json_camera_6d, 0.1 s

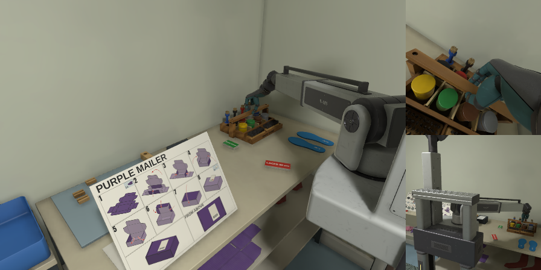R 269 -135 1479, -8 93 37, -68 -32 66, 21, tips 15 30 121, 23 66 123, 6 66 122, -8 29 64, -17 31 56. Base. Camera 675, -2 -89 -46
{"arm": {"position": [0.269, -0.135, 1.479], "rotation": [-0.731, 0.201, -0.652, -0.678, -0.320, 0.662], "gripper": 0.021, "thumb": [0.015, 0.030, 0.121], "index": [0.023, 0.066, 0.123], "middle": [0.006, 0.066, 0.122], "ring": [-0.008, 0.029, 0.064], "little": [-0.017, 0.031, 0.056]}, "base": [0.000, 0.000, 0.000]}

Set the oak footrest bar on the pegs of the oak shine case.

{"arm": {"position": [0.269, -0.130, 1.481], "rotation": [-0.731, 0.201, -0.652, -0.678, -0.320, 0.662], "gripper": 0.007, "thumb": [0.017, 0.044, 0.116], "index": [0.022, 0.057, 0.121], "middle": [0.006, 0.060, 0.120], "ring": [-0.008, 0.028, 0.063], "little": [-0.016, 0.031, 0.056]}, "base": [0.000, 0.000, 0.000]}
